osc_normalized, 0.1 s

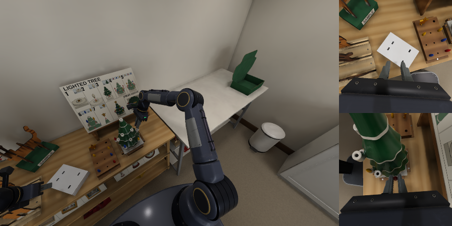R 595 -36 111, -11 45 -89, 98 21 -1, 12. L 392 418 143, 44 -6 -90, -14 -99 0, 28. Base. Camera 47 -32 740, 64 -29 -71, -41 -91 0

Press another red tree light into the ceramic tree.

[-0.008, -0.001, -0.014, 0.000, 0.000, 0.000, 1.00, 0.000, 0.000, 0.000, 0.000, 0.000, 0.000, 0.48, 0.000, 0.000, 0.000]
